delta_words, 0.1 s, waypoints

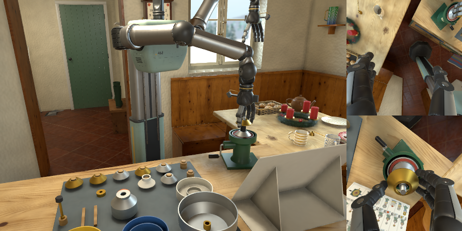R 323 395 1091, 1 100 1, 62 -1 78, 69, tips 0 -46 145, 23 33 147, 0 40 147, -23 33 147. L 449 41 1486, 0 100 0, -77 0 -63, 126, tips 0 76 145, 23 -74 147, 0 -74 147, -23 -74 147. Base. Camera 607, -1 31 95, 100 2 0

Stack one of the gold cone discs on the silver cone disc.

R down 10 ccw 1 close 14t500505500i500497500m500498500r500497499 L right 0 tipaway 0 B500500500
